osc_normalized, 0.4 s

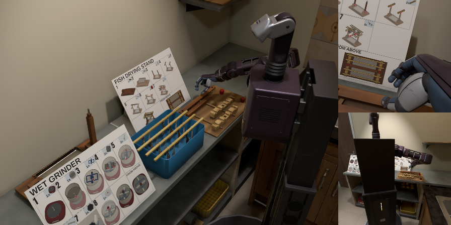R 347 -457 100, 37 34 -86, 81 -57 13, 25, tips 13 21 104, 20 58 105, 5 58 106, -8 34 55, -18 33 50. Base. Camera 151 1041 1079, 19 -78 -60, -97 -24 1

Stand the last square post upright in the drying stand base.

[-0.191, -0.142, -0.045, 0.142, 0.096, 0.194, 0.38, 0.000, 0.000, 0.000, 0.000, 0.000, 0.000, 0.000, 0.000, 0.000, 0.000, 0.000, 0.000, 0.000, 0.000, 0.000, 0.000, 0.000, 0.000]
